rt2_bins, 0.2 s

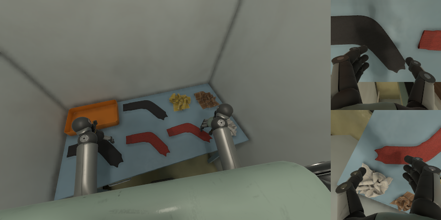R 425 -356 900, 1 0 -100, 64 77 1, 89, tips 0 -58 145, 23 50 146, 0 50 146, -23 50 146. L 447 332 897, -1 1 -100, 4 -100 -1, 89, tips 0 57 146, 23 -49 147, 0 -49 147, -23 -49 147. Base. Head -9 54. Camera 125 -11 1624, 57 -9 -81, -15 -99 0

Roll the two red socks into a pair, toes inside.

0 128 128 125 128 128 128 108 128 132 127 128 123 128 128 123 128 128 123 128 134 95 130 127 127 130 108 128 124 127 128 133 128 128 133 128 128 133 128 128 128 128 128 128
